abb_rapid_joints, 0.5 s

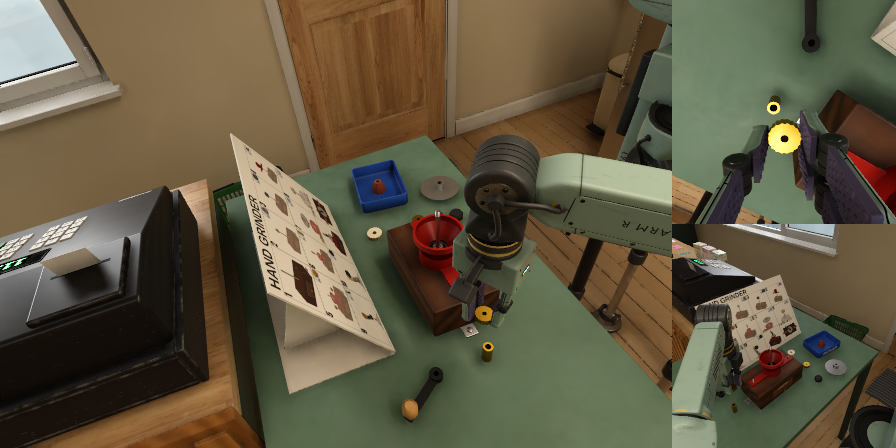R joints -64 114 72 110 61 98 -71, 643 22 127, 0 0 -100, 34 -94 0, 25. Torso joints 556. Base. Camera 915 273 672, -23 -69 -69, -87 46 -17
MoveAbsJ [-64.4,113.6,71.8,109.9,61.4,97.6,-71.4], vmax, fine, tool0;
g_MoveTo 24.7;
Set_torso [555.8];
Set_base [0.0,0.0,0.0];

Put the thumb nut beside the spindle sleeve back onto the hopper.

MoveAbsJ [-58.5,114.7,70.7,111.6,59.4,97.1,-131.2], vmax, fine, tool0;
g_MoveTo 0.0;
